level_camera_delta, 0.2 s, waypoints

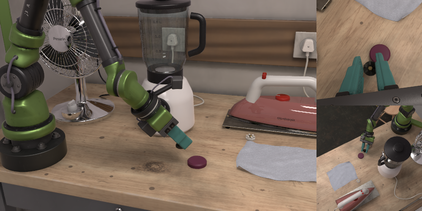R 44 431 816, 60 77 24, 37 0 -93, 24. Camera 496, -1 38 92, 100 3 0

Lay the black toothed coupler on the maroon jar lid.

R535520492500500500476
